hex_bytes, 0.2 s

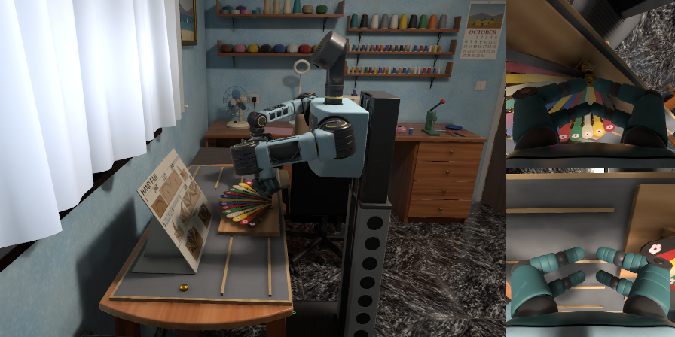R 20 550 1631, 0 100 0, -3 0 -100, 13, tips 19 -15 109, 19 14 109, -19 15 109, -19 -15 109. L 58 577 1332, 8 99 -11, 62 -13 -78, 6, tips 19 10 110, 19 -12 110, -19 -7 108, -19 7 108. Base. Camera 662, 0 32 95, 100 -1 0

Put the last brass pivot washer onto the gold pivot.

800800800800800800E218008008008008008008008008008008008007FB7FD82D800800800FFF800800800800800800800800800800800800800800800
